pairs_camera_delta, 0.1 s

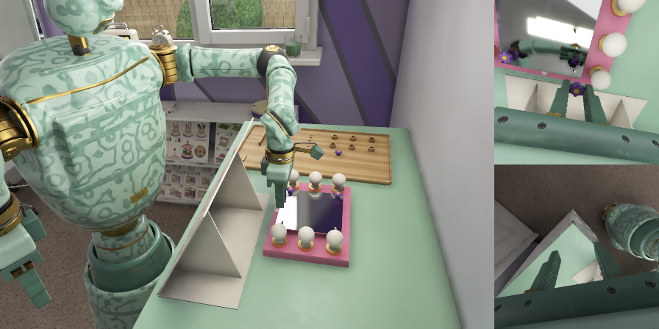R -316 180 536, 7 84 54, -72 -34 61, 53. L 86 87 913, 6 85 53, -25 52 -82, 22. Base. Camera 700, -7 -84 -54

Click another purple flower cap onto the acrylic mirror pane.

L: position x=+2 y=+12 z=+11 grip=-22 | base forward=+0 left=+0 turn_left=+0.0
